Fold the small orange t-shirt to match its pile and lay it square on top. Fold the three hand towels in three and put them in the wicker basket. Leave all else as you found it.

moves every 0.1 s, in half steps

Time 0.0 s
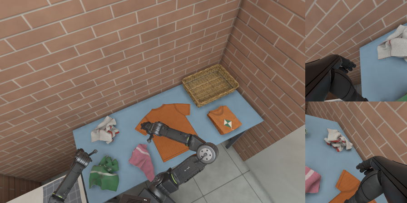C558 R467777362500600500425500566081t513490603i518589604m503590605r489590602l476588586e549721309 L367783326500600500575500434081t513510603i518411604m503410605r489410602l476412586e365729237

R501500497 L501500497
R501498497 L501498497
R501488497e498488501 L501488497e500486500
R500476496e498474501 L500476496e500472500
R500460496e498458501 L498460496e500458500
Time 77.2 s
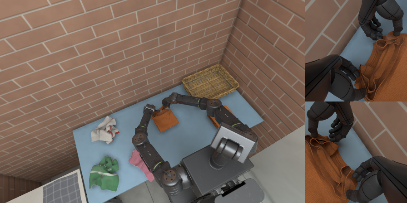C558 R503821435510599489430515570027t512520604i518559605m504559605r490559602l477561592e578752388 L474821421502599485508485401027t513481604i518441605m503441605r489441602l477439592e462752334

hold
Lt500496500i500501500r500504500l500504500
Lt501490498i500504499m500502499
R501500497 Lt501485496i500506499m500504499l500504500
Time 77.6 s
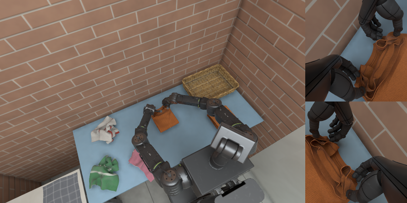C558 R503821435510599489431515570027t512520604i518559605m504559605r490559602l477561592e578752389 L474821421502599486508486401019t513475603i518443604m503442604r489444602l477443592e462752334

Lt501489497r500503500l500503500
Lt500497499i500502500m500502500
Lt500503502r500503500l500503500
Lt499513503i500495501m500496501r500495500l500495500
Li500495501
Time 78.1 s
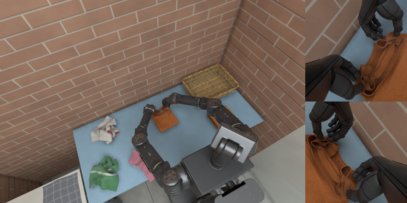C558 R503821435510599489431515570027t512520604i518559605m504559605r490559602l477561592e578752389 L474821421502599486508486401014t513471603i518446604m503444604r489447602l476445592e462752334

Lm500497501
hold
hold
hold
R499500503504500505500 L497500504504500500500
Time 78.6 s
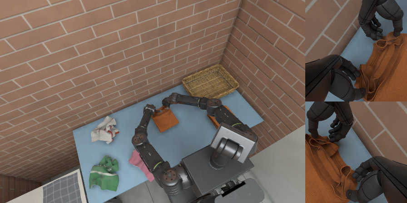C558 R503821435510599489431515570027t512520604i518559605m504559605r490559602l477561592e578752389 L474821421502599486508486401026t513480604i518442605m503441605r489441602l476440592e462752334

R497500508508500507500 L495500509507500501500
R494500516511500510500 L492502515514500502500
R491500522515500513500 L490502520517500503500
R490500527515500513500 L488500526519500502500
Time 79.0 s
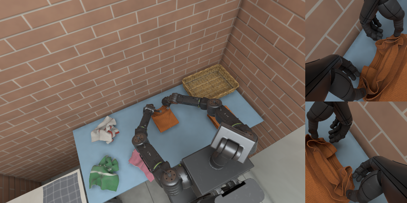C558 R502821438505600495430507571027t512520604i518559605m504559605r490559602l477561592e579752389 L473821424501600492508492401026t513480604i518442605m503441605r489441602l476440592e462753333

R489498527515500513500 L487498528519500502500
R488496530512500512500 L485498529519500502500
R487494533512500512500 L486496531517500503500
R489492527509500509500 L486494526514500502500
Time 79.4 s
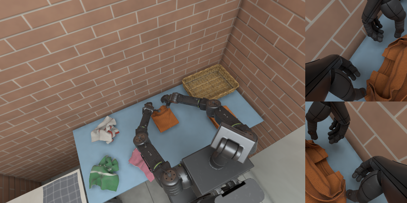C558 R499821444498600502430497571027t512520604i518559605m504559605r490559602l477561592e577753388 L470821430500600503508503400026t513480604i518442605m503441605r489441602l476440592e464754334

R491490519508500507500 L490490520
R496484511 L493484510
R500478504 L497476504
R504470500 L497470499502500499500
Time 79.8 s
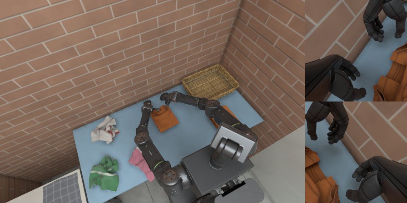C558 R498818447495600506430492571027t512520604i518559605m504559605r490559602l477561592e576753388 L468818433499600506508506401026t513480604i518442605m503441605r489441602l476440592e465753336

R506468499 L496468497
R506470499 L496470497
R504476498 L496476495
hold
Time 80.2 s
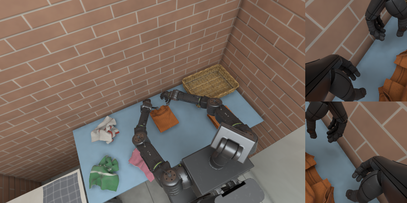C558 R499813447495600506430492571027t512520604i518559605m504559605r490559602l477561592e579751389 L468813433500600507508507401026t513480604i518442605m503441605r489441602l476440592e462751335

L500494496
hold
hold
hold
R501498488t500505500i500495500m500494500r500495500l500495500 L497496488498500501500
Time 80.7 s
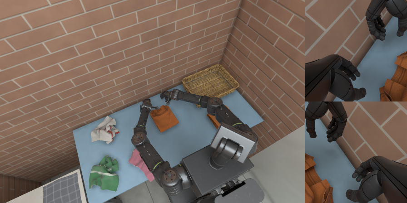C558 R499812447495600506430492571027t512520604i518559605m504559605r490559602l477561592e579750390 L467812433500600507508507401026t513480604i518442605m503441605r489441602l476440592e462751334

R501494478501500502500t500510500i500490500m500490500r500490500l500490500 L492490477496502502500
R498492463t501509498i500496499m500498499r500495500l500495500 L484482461496504500500e458482476
R498492453502500504500t500501500i500499500m500499500r500499500l500499500e528496507 L477476447493506499500
R496494444504500503500t500502500i500497500m500497500r500497500l500497500e528496507 L471474434493506499500
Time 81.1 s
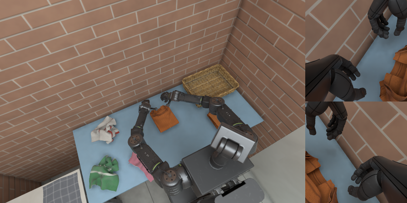C558 R498811443494600506430491571013t513528603i518553605m504554605r490553602l477554592e583750391 L465810428499600504506504400026t513480604i518442605m503441605r489441602l476440592e455749330

R496496444504500505500t500500501i500498501m500496501 L470472426493508499500
R496498444t500503500i500496500m500496500 L470474421493508499500
R496500444503500505500t501509497i500495498m500497498 L470474417496508500500
R496502444t502522491i499488495m500493497 L467476412496510500500
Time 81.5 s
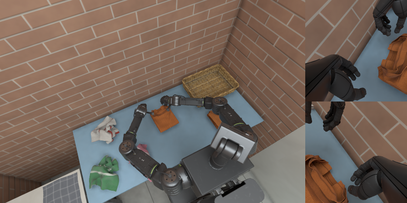C558 R497810434491599509430488571006t513530604i518549605m504549605r490549602l477551592e588751391 L459805415499600501502501400026t513480604i518442605m503441605r489441602l476440592e444746320

R496504444504500505500t500501500i500499500m500499500 L467478405497510499500
R495506443504502505500t501506498i500497499m500498500 L464478395497512499500
R495512438504502505500t500498501i500499500m500501501 L464480386497514499500
R495516438504504505500t500494502i500502501m500502501 L463480378497516499500
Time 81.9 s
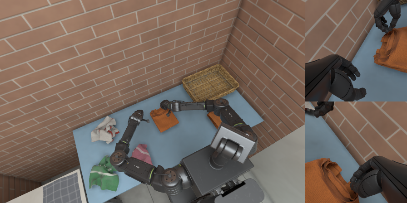C558 R496811424489599511431484571000t513537602i517546604m504546604r490549602l477551592e590755390 L453801399499600501495500400026t513480604i518442605m503441605r489441602l476440592e434743304

R494520441504504505500 L463480374499518498500
R495522447504504505500 L464482376499516498500
R496522458 L465484379499516498500
R499522470504502503500 L471490386497514499500
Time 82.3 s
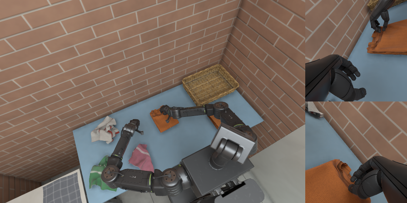C558 R495814415487598514433481572005t513531604i517548605m504548605r490549602l477551592e591760387 L447798378499600501486501401026t513480604i518442605m503441605r489441602l476440592e428738283

R500522482504500503500 L475492395497514499500
R501524488504500503500e497508495 L477494400497514499500
R501524493504500503500 L478494406500512500500
R500524496 L480496410500512500500
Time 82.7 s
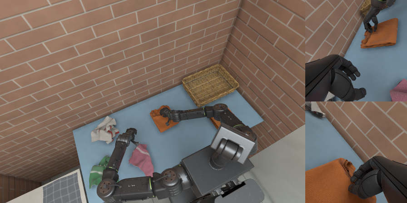C558 R494818413485598516434478572005t513531604i517548605m504548605r490549602l477551592e590763386 L442797360499600500478500402026t513480604i518442605m503441605r489441602l476440592e428733267

R502524495502500504500 L482496414500510500500
R503522496 L486498418497510499500
R502518499502500504500 L487498425497510499500
R501512502 L489500430499510498500
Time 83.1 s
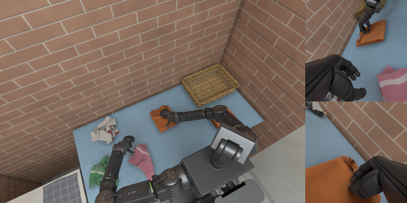C558 R494822412484597517434477572005t513531604i517548605m504548605r490549602l477551592e590765384 L439796346499600500472500404026t513480604i518442605m503441605r489441602l476440592e429727255

R500508504 L490500436500510500500
R497506508 L492500444500508500500
R495504513 L495500452500508500500
R495502513 L496502464
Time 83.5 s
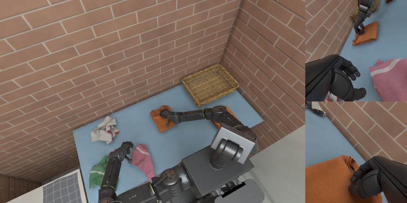C558 R493823413483597517434476571005t513531604i517548605m504548605r490549602l477551592e589765384 L437796336499600501467500405026t513480604i518442605m503441605r489441602l476440592e432723247

R497502512 L499502474500506500500
L501502484
hold
L503500496498500501500
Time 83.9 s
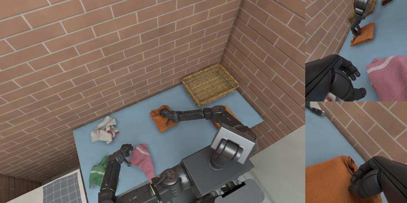C558 R493823415484597517434476571005t513531604i517548605m504548605r490549602l477551592e588765384 L436796333499600501465500406026t513480604i518442605m503441605r489441602l476440592e433722245

hold
hold
L502500499500500500500
hold
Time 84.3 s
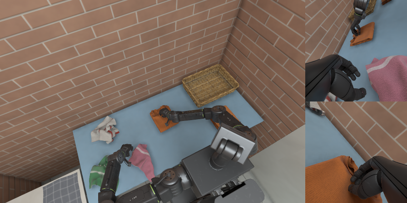C558 R493823415484597518434476571005t513531604i517548605m504548605r490549602l477551592e588765384 L436796333499600500465500406026t513480604i518442605m503441605r489441602l476440592e433722245

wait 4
R503502501 L503502501
hold
hold
hold
R500500504504500503500
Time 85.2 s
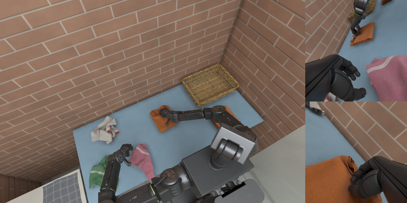C558 R493823415484597518434476571005t513531604i517548605m504548605r490549602l477551592e588765384 L436796333499600500465500406026t513480604i518442605m503441605r489441602l476440592e433722245

R498500510507500506500
R493502519511500510500
R491502524515500513500
R489502529515500513500
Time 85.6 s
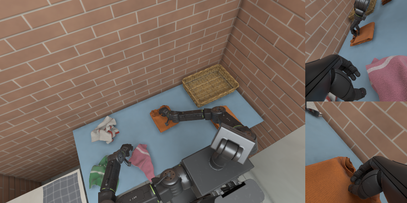C558 R491823418479595523436469570005t513530604i517548605m504548605r490549602l477551592e588767383 L436796333499600500465500406026t513480604i518442605m503441605r489441602l476440592e433722245

R490500531511500510500
R490502531508500507500
R488500532507500506500
R487500533e476490500
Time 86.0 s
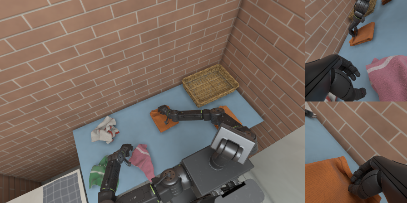C558 R489823424475593528437462568005t513530604i517548605m504548605r490549602l477551592e586768381 L436796333499600500465500406026t513480604i518442605m503441605r489441602l476440592e433722245

R487498533504500505500e475488503
R488498532
R488496532
R489492534 L504500500
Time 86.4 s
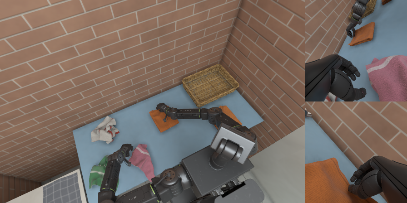C558 R486822430473592529438460567005t513530604i517548605m504548605r490549602l477551592e581766381 L436796333499600500465500406026t513480604i518442605m503441605r489441602l476440592e433722245

R489490534499498498500
R491486528496494497500
R497480521495492494500
R501476513492490493500
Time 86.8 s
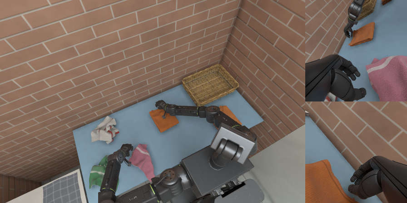C558 R485820435474593527435462566005t513530604i517548605m504548605r490549602l477551592e578762383 L436796333499600500465500406026t513480604i518442605m503441605r489441602l476440592e433722245

R505472506491488491500
R507468501489488492500
R509468496490488489500
R508472494491490491500
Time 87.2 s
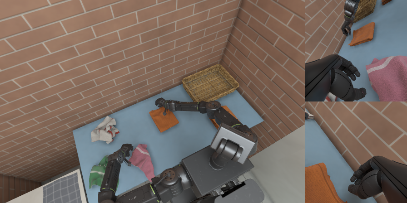C558 R485815435477595521429469563005t513530604i517548605m504548605r490549602l477551592e579755387 L436796333499600500465500406026t513480604i518442605m503441605r489441602l476440592e433722245

R508478494492490493500
R507488497
R505494497
R503500496499500498500
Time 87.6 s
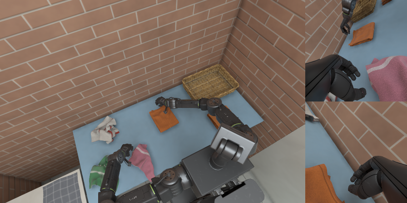C558 R486812435480596517425474561005t513530604i517548605m504548605r490549602l477551592e579750390 L436796333500600500465500406026t513480604i518442605m503441605r489441602l476440592e433722245

hold
hold
R504500498
hold
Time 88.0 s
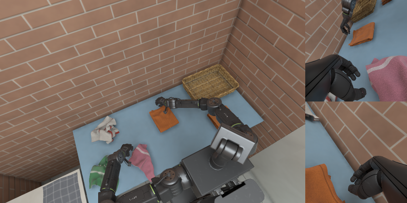C558 R486812434480597517425474561005t513530604i517548605m504548605r490549602l477551592e579750390 L436796333500600500465500406026t513480604i518442605m503441605r489441602l476440592e433722245

hold
R506498495500492500500t500493500i500506500m500506500r500506500l500506500
R509496487499482498500t500489500i500511500m500511500r500511500l499510500e508472512
R514492478496470497500r500509500l500510500
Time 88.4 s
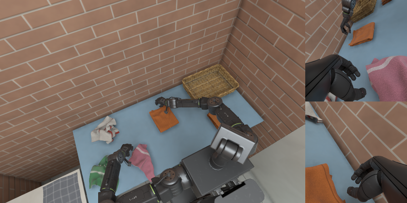C558 R487812433480597515422475557020t513523604i517556605m504556605r490556602l477557592e580749390 L436796333500600500465500406026t513480604i518442605m503441605r489441602l476440592e433722245

R518490472496460495500r500506500
R520490468495456494500
R523490469497456493500e500432518
R523490469497456493500
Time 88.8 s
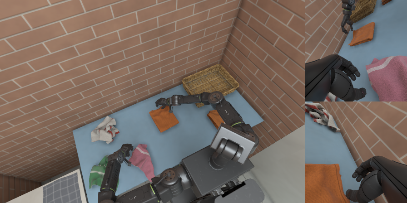C558 R490810428481598508409479536027t513520604i517559605m504559605r490560602l477561592e581739394 L436796333500600500465500406026t513480604i518442605m503441605r489441602l476440592e433722245

R521490470498456492500
R520488466497452493500
R519490465497450493500
R519492465497450495500
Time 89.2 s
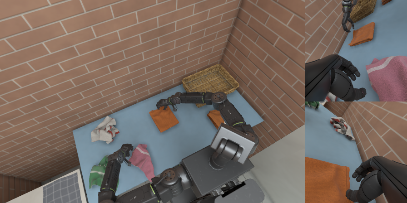C558 R493809423485599502402485510027t513520604i517559605m504559605r490560602l477561592e586741394 L437796333499600500465500406026t513480604i518442605m503441605r489441602l476440592e433722245

R518494467499452494500
R518494467500452491500
R518496467500452491500
R516496468500452491500e483498497
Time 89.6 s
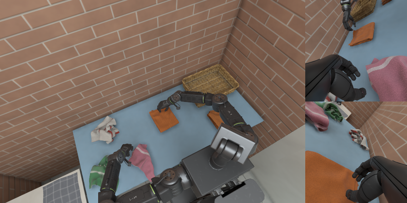C558 R495808417489599499402489482027t513520604i517559605m504559605r490560602l477561592e586745393 L436796333500600500465500406026t513480604i518442605m503441605r489441602l476440592e433722245

R517498470500452491500
R515498471502452490500
R515498471505454491500
R514500469505454491500
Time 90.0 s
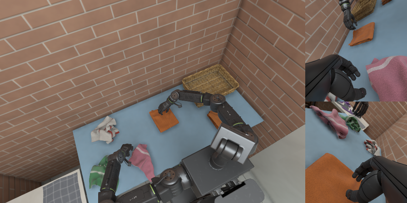C558 R498807412495600498411495455027t513520604i517559605m504559605r490560602l477561592e583745393 L436796333499600500465500406026t513480604i518442605m503441605r489441602l476440592e433722245

R514500469505454491500
R515502471505454491500
R515502471507454492500
R514504469507454492500e472482498
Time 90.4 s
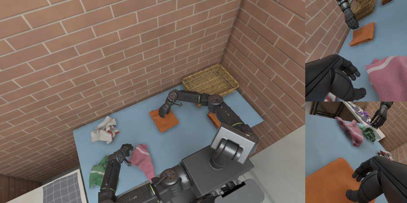C558 R500807407500600501426501433027t513520604i517559605m504559605r490560602l477561592e579745392 L436796333499600500465500406026t513480604i518442605m503441605r489441602l476440592e433722245

R514504469507452492500e473480495
R514504469507452492500e469482495
R516504468510454493500
R516506468510454493500
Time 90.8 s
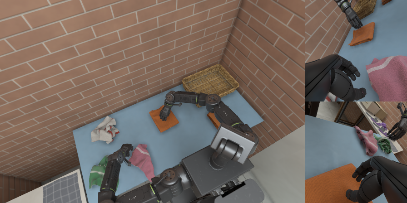C558 R502808402503600507448508415027t513520604i517559605m504559605r490560602l477561592e575742391 L436796333500600500465500406026t513480604i518442605m503441605r489441602l476440592e433722245

R517508470511454495500
R515508471511454495500
R513508472511454495500
R513510472512454497500e479486499
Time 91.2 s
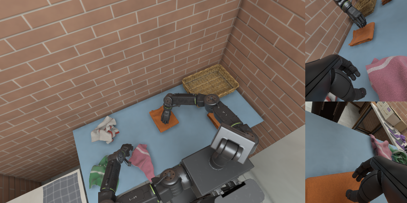C558 R504809398503599514473515405027t513520604i517559605m504559605r490560602l477561592e573741391 L436796333499600500465500406026t513480604i518442605m503441605r489441602l476440592e433722245

R514510474512454497500e482476500
R513512476511454499500e480470500
R512512479511454499500e481474498
R512512479511454499500
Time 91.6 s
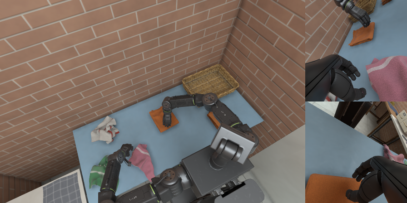C558 R506811394499598522500522402027t513520604i517559605m504559605r490560602l477561592e570737391 L436796333499600500465500406026t513480604i518442605m503441605r489441602l476440592e433722245

R512514483513454500500
R512520483512454501500
R509526487512456503500
R509534487512458503500
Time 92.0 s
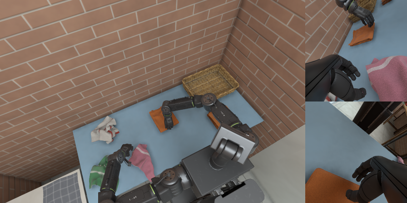C558 R507814392492596528525529408027t513520604i517559605m504559605r490560602l477561592e569737390 L436796333499600500465500406026t513480604i518442605m503441605r489441602l476440592e433722245

R507538490511462504500
R507536492508468503500
R506528495506476504500
R505518496505484502500
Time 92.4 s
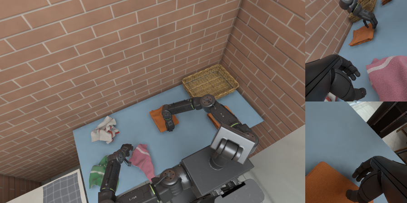C558 R508820391485594530541534415027t513520604i517559605m504559605r490560602l477561592e568739389 L436796333499600500465500406026t513480604i518442605m503441605r489441602l476440592e433722245

R504510498
hold
hold
hold
R502508499
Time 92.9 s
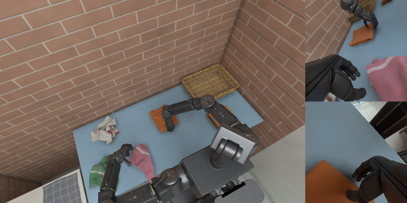C558 R508821391484594531543535417027t513520604i517559605m504559605r490560602l477561592e568740389 L436796333499600500465500406026t513480604i518442605m503441605r489441602l476440592e433722245

R502518499e491502495
R502524499
R500526500500502500500
R502526499
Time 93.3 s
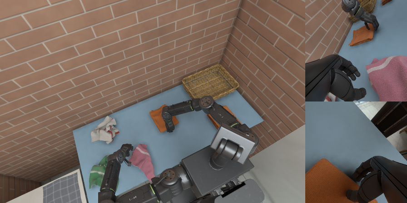C558 R507824391484594531543534416027t513520604i517559605m504559605r490560602l477561592e567741388 L436796333499600500465500406026t513480604i518442605m503441605r489441602l476440592e433722245

R502526499
R502518499
R502510499500500500500
hold
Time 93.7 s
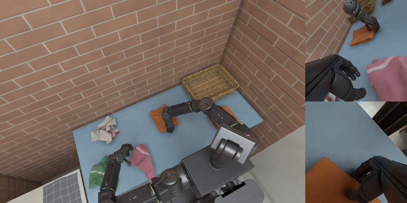C558 R508827391485594530542534416027t513520604i517559605m504559605r490560602l477561592e566743387 L436796333499600500465500406026t513480604i518442605m503441605r489441602l476440592e433722245

hold
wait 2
R501504502506500504500t500504500i500496500m500495500r500495500l500495500
R499504503511500506500
R498506505517500508500m500495500r500495500l500495500
